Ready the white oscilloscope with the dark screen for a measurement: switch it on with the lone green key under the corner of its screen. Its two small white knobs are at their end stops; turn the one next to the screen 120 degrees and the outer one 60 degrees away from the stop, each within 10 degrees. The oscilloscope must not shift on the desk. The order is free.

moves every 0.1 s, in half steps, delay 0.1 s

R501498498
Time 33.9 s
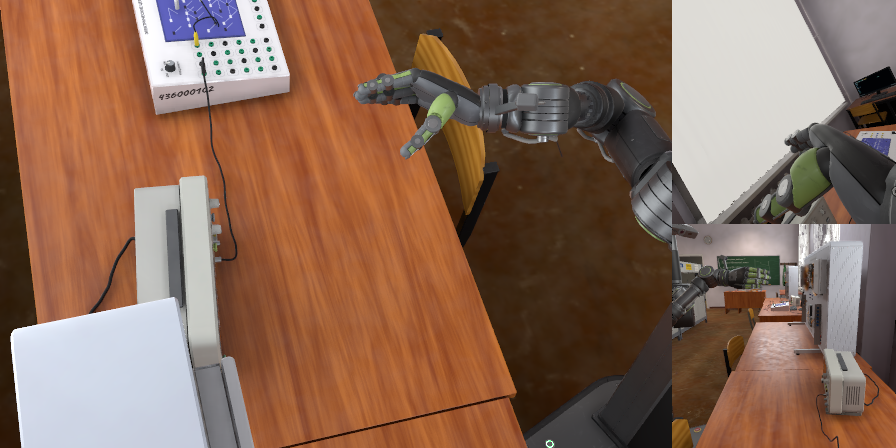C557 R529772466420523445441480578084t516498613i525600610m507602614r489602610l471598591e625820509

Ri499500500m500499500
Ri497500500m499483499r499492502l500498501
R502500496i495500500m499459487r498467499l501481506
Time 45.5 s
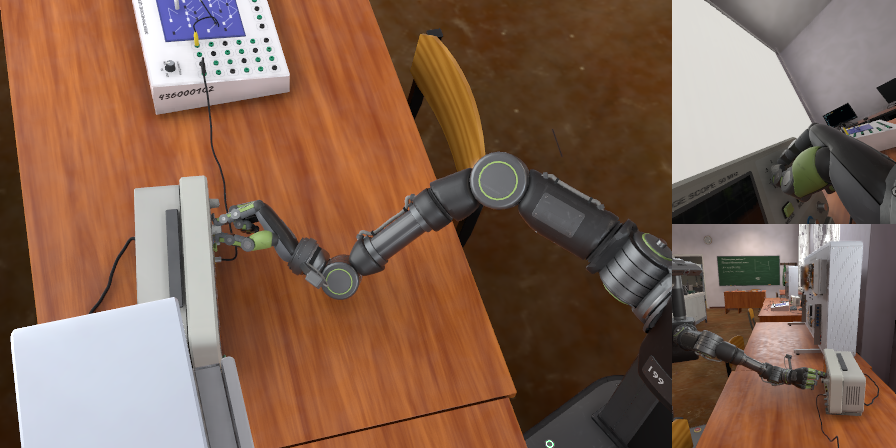C557 R468861478402508485483456588002t515537613i520560612m506550566r488547560l475544555e580835487

R503502497429498499500m500500498r500500498l500500498
R503502497422498494500t508526488i504474488m500500498r500500498
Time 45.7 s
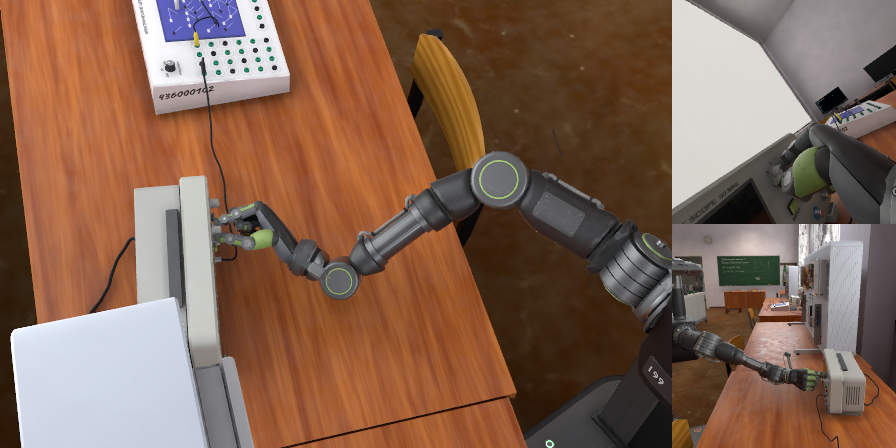C557 R468861478402503482482473594002t513537612i520560612m506550564r488547559l475544554e580835487

R503502497420498491500
R504502495418498488500t511526488m500500498r500500498l500501499
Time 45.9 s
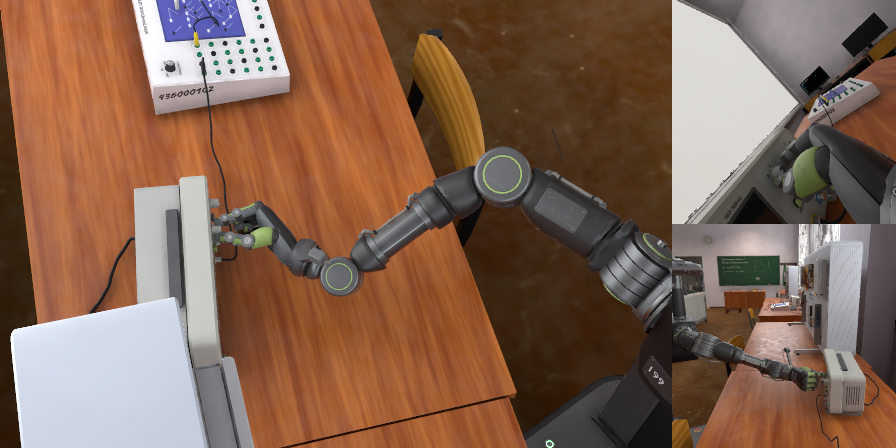C557 R468861478402500482482497598002t511537612i521559612m506550563r488547558l475544553e581836489

R504500495418500488500
R504500495417500487500t514526488r500501498
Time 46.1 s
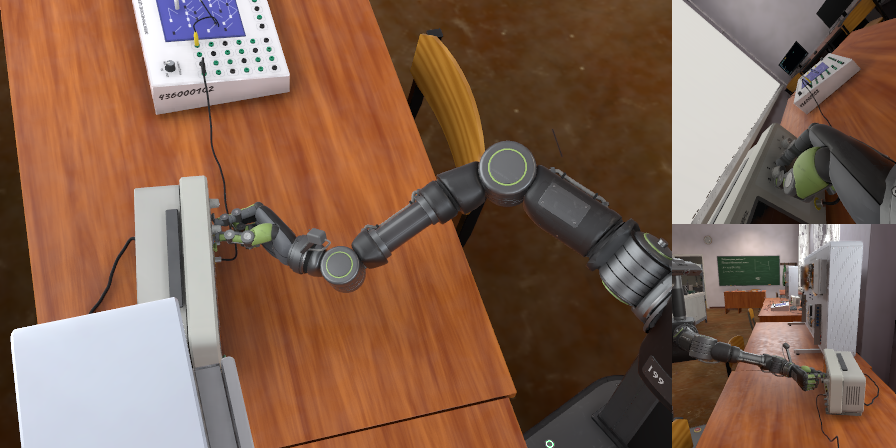C557 R468862478402498482482524595001t510537612i521558612m506550562r488547557l475544552e583837492

R505500493416500489500
R505498493416498489500
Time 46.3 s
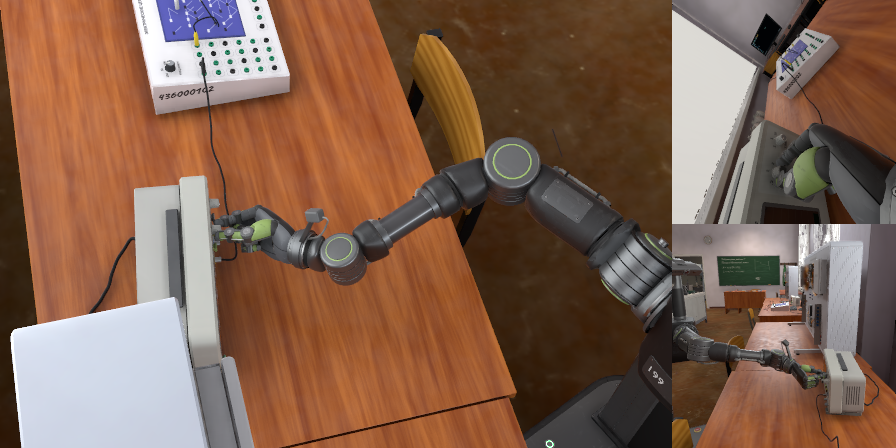C557 R468862478402497483484549586001t510537612i521558612m506550561r488547556l475545552e585838494

R504496495418498490500
R504494495418498490500t513527487l500501499
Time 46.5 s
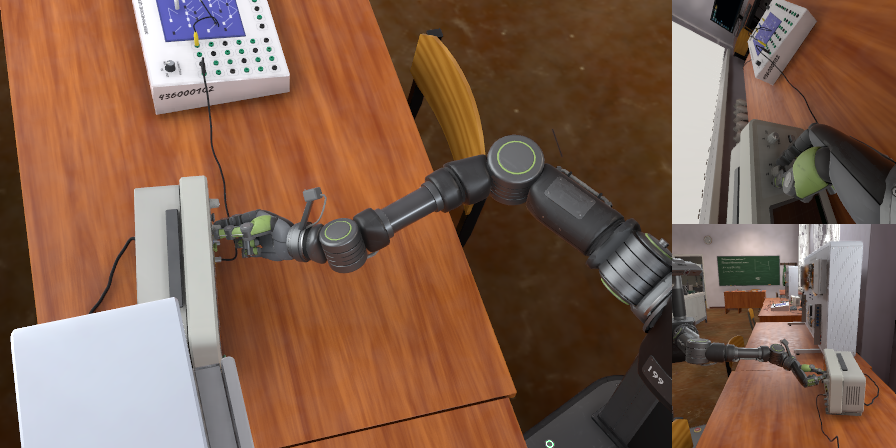C557 R468862478401496483486571569002t512536612i521559612m506550561r488548556l475545552e587839496

R504494495418500490500
R504492495418500490500
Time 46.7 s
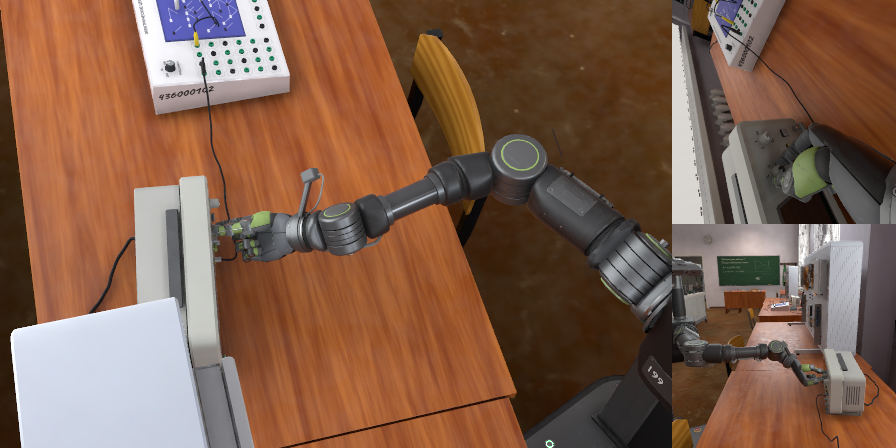C557 R468862478401496484488588547002t513536613i521559612m506550561r488548556l474545551e588841497

R503492497422500490500t512525489i503478491
R503492497428500492500t512522491i503480492
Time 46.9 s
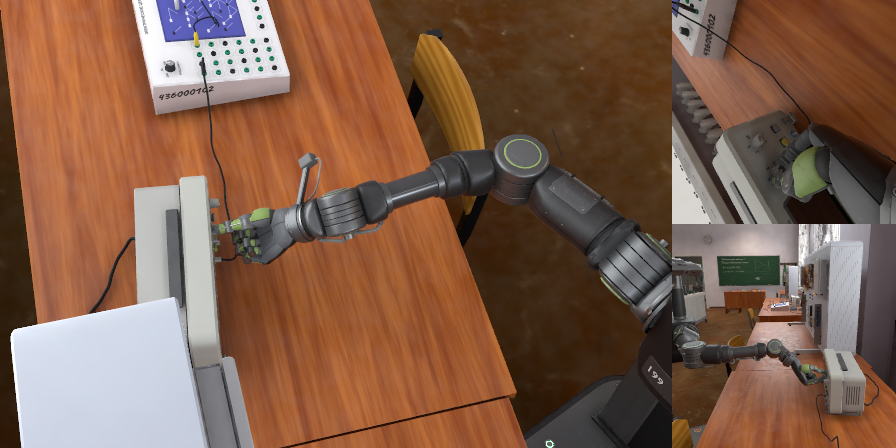C557 R468862478401495485492597521002t514536613i521559612m506550561r488548555l474546551e589842498

R503492497442500493500t511519492i502483493
R503492499458500496500t508514495i502487496r500501499
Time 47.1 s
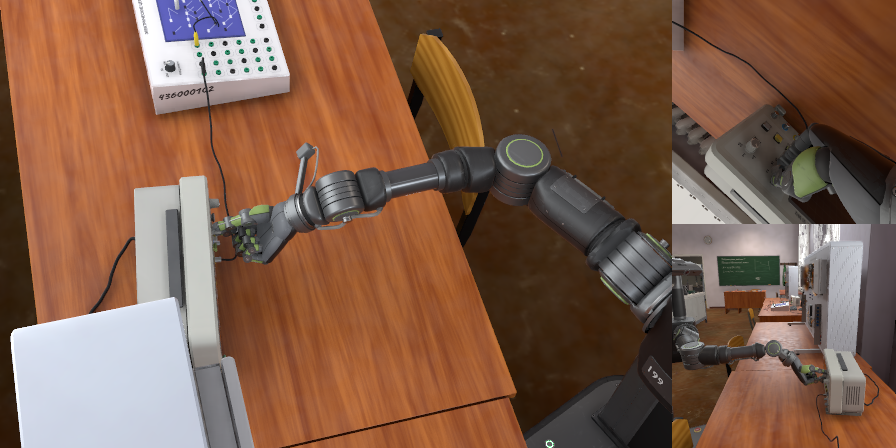C557 R468862478401495487495600497003t516536613i519560612m506550561r488548555l474546551e590843498

R502494501484500498500t506517493i503484494
R502496501508500501500t505518493i503479492
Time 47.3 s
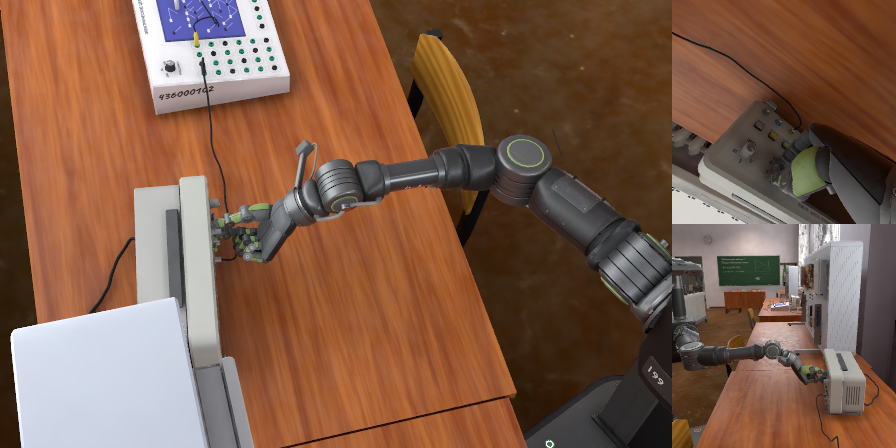C557 R468862477401495487497598481003t519537613i520562612m506550561r488548555l474546551e590843498

R502496501524500504500t504519492i503478491
R502496501528500505500t504521491i504475490
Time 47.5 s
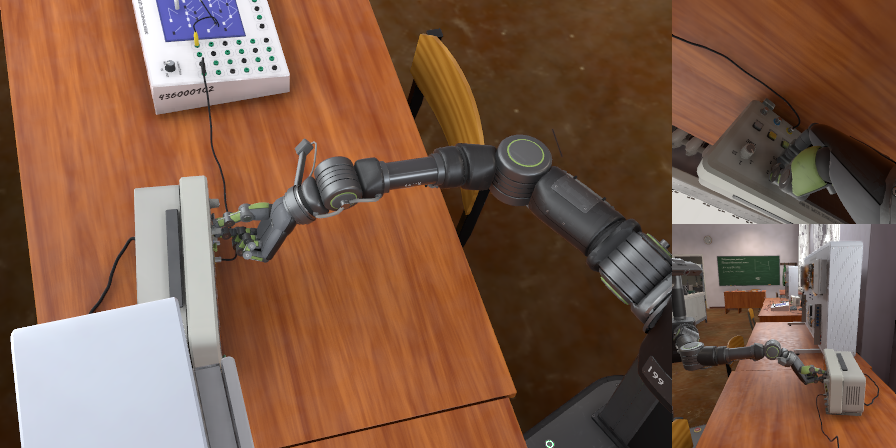C557 R468862477401495487497598481003t520537613i521562612m506550561r488549555l474546550e590843498

R503496499520500504500t504524489i505474489
R503496499512500503500t504525488i506472487
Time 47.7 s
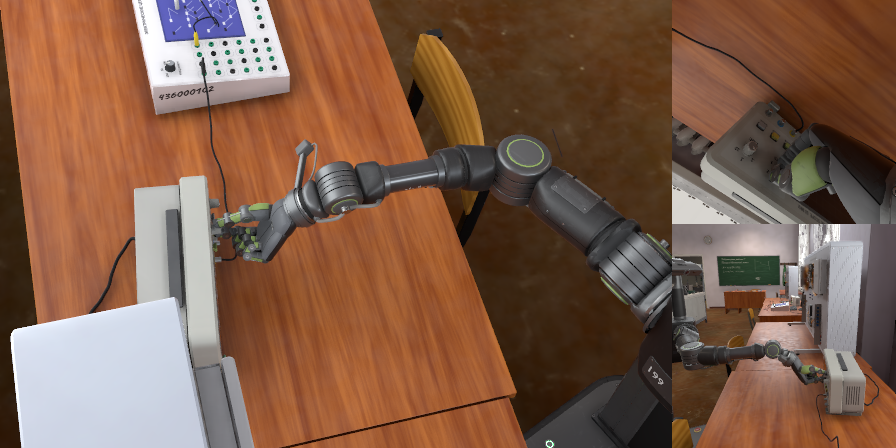C557 R468862478401495487496599491002t520537613i519562612m506550561r488549555l474546550e590843498

Ri506473488
Rt504525488
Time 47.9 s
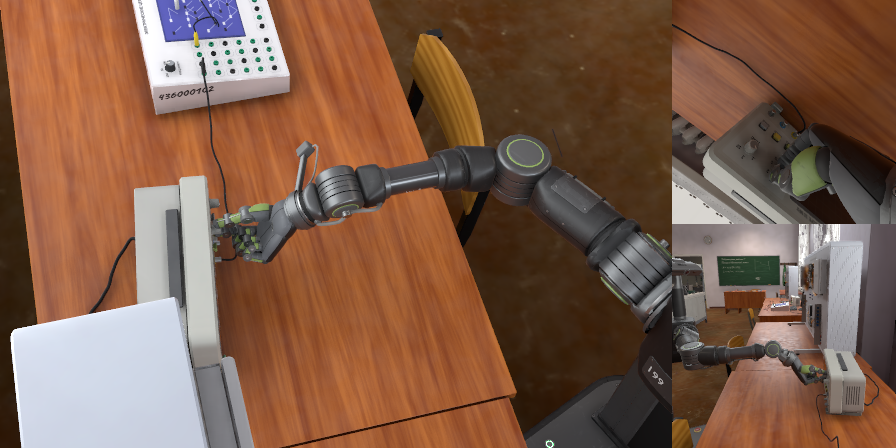C557 R468862478401494486495600495002t519537613i519561612m506550561r488549555l474546550e590843498

R503494499
Rt503519492i504480492
Rt501507498i501493498
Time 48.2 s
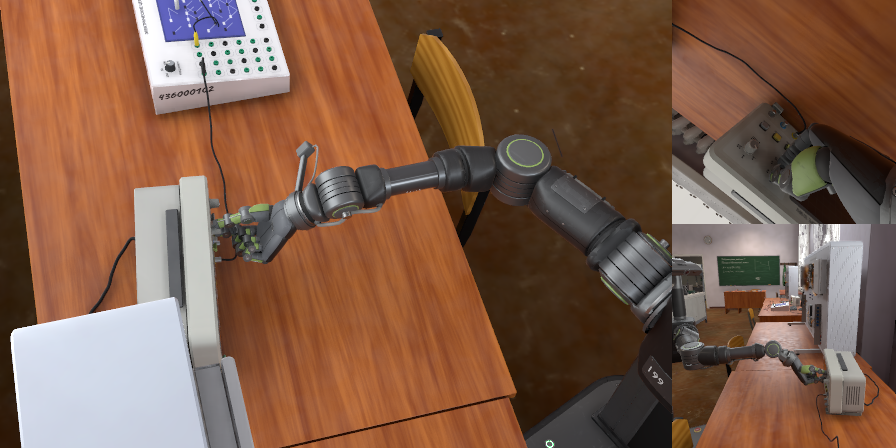C557 R468862478401494486495600496002t519537613i519561612m506550561r488549555l474546550e590843498

Rt500499500i500501500
Rt500498500
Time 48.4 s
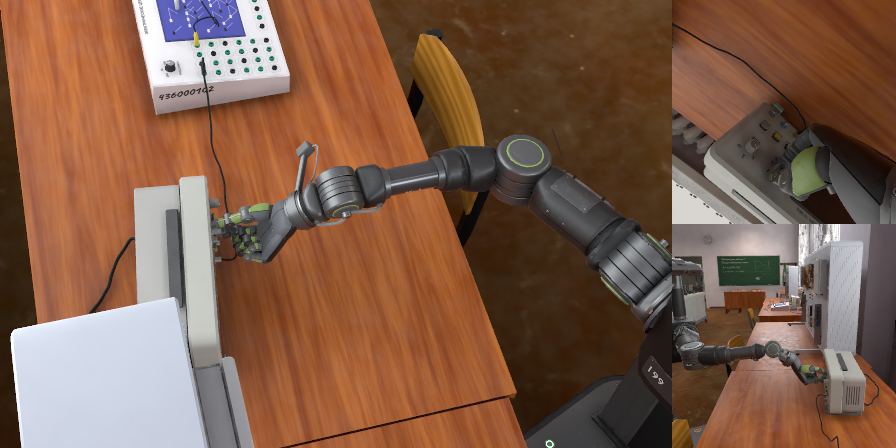C557 R468862478401494486495600496003t519537613i519563612m506550561r488549555l474546550e590843498

Rt500497500i500499500
R503498499t500497500i500499500
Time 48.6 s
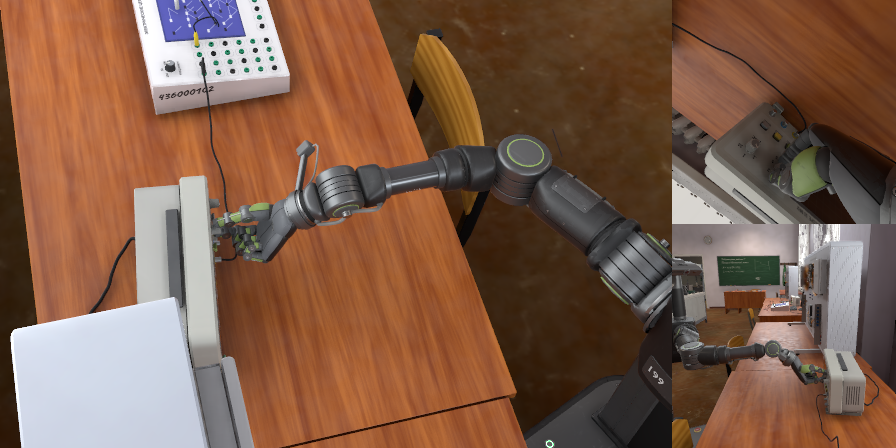C557 R468861478401494486495600496005t519536613i519565613m506550561r488549555l474546550e590843498

Rt500494500i499504500m500500501r500500501l500500501
Rt499491501i499510501m500500502r500497503
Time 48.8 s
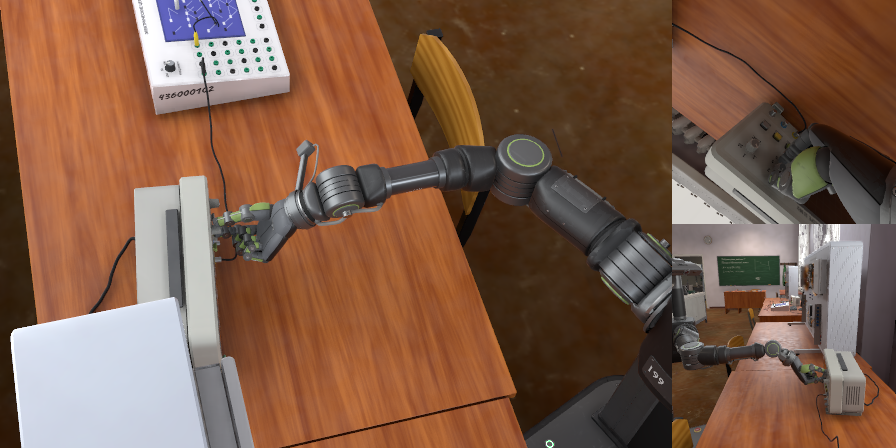C557 R468861478401494486495600496008t519534613i519566613m506550561r488549555l474546551e590843498

Rt498494501i499511501m500500505r500499503l500499503
Rm500498505r500500504l500498505
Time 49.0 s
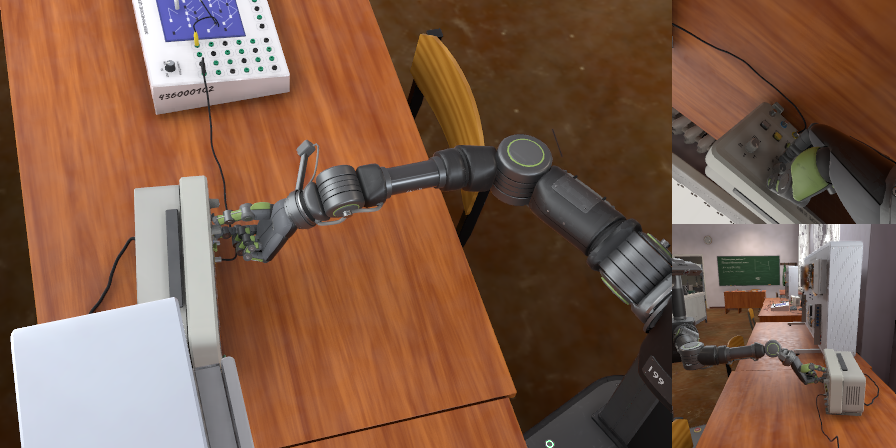C557 R468861478401494486494600496015t518529613i518570613m506550562r488547557l474546551e590843498

Rt498499500i499502500m500500506r500500503l500499504
Ri500499500l500500501
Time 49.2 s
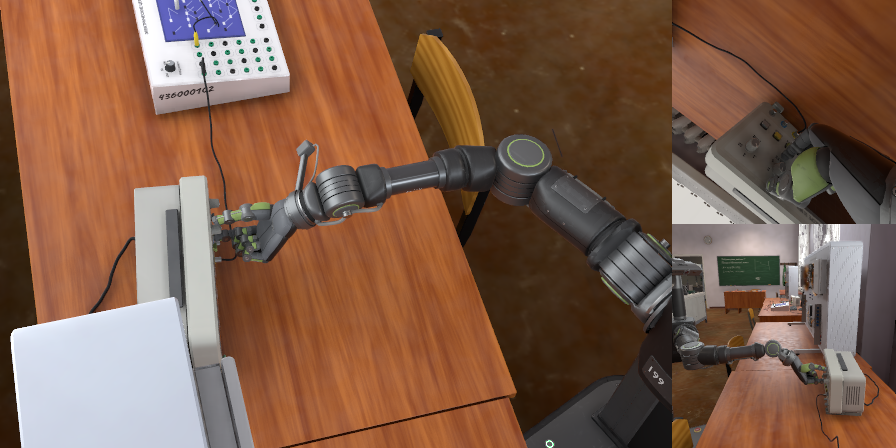C557 R468861478401494486495600496019t517527614i518576613m506549566r488547559l474544555e590843498

R504500500i500498500m500501503r500499504l500500503
R513500501
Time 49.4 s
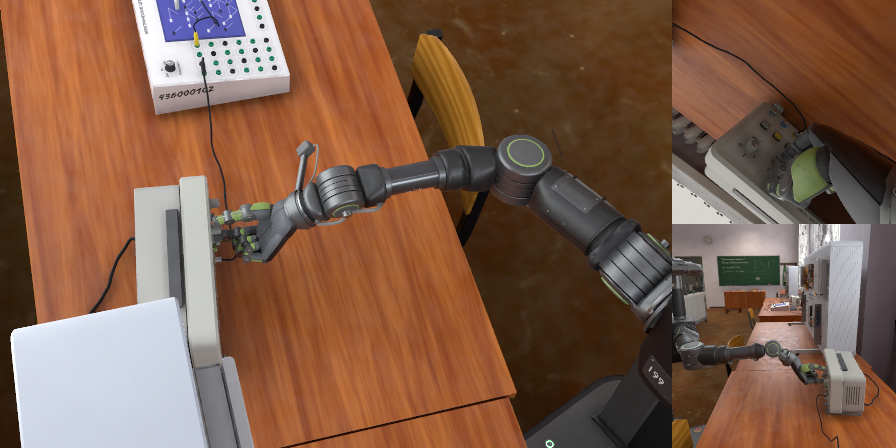C557 R468861478401494486495600496019t516527613i518575613m506550569r488547560l474545555e590843498

R521498502504500500500i500499500m500500501
R526498506525500502500m500500501
